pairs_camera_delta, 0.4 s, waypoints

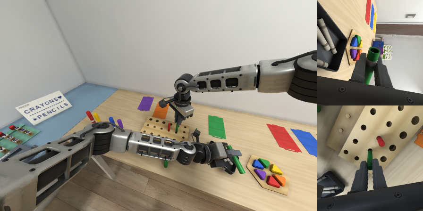R 96 80 523, 0 76 65, -48 -57 67, 10. L 294 188 409, 97 12 21, 25 -58 -77, 17. Base. Head 5 40. Camera 515, 0 -76 -64

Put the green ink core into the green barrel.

R: position x=-1 y=-55 z=-46 rotation rx=+0.0 ry=+0.0 rz=+0.0 grip=-10 | L: position x=-93 y=-36 z=+35 rotation rx=+23.5 ry=-7.9 rz=+3.3 grip=-17 | base forward=+0 left=+0 turn_left=+0.0
